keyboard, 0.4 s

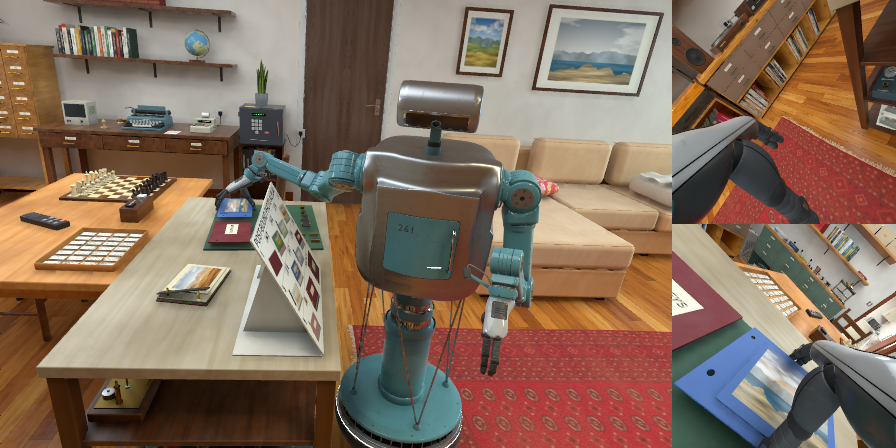R -361 562 1577, -1 100 0, -99 -1 -15, 96, tips 15 -24 116, 21 118 117, 4 117 119. L 399 629 843, 4 99 16, 26 -17 95, 96, tips 15 12 123, 21 -106 124, 4 -106 125. Base. Camera 1388, 2 36 93, 100 -6 0

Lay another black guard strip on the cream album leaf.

R> f9 thumb 0 -4 -2 index 0 5 -3
